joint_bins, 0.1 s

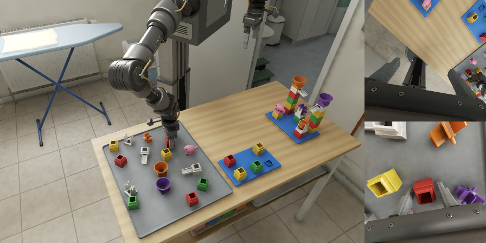R joints 37 77 -112 120 -20 -39 57, 152 -445 29, 0 0 -100, -77 64 0, 54. L joints 122 -4 -97 126 -63 21 -137, 317 -12 412, 0 0 -100, 0 -100 0, 110. Torso joints 917. Base. Camera 657 -1144 953, -39 62 -68, 85 53 1

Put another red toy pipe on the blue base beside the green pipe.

128 128 128 128 128 128 128 67 128 128 128 128 128 128 128 255 128 128 128 128
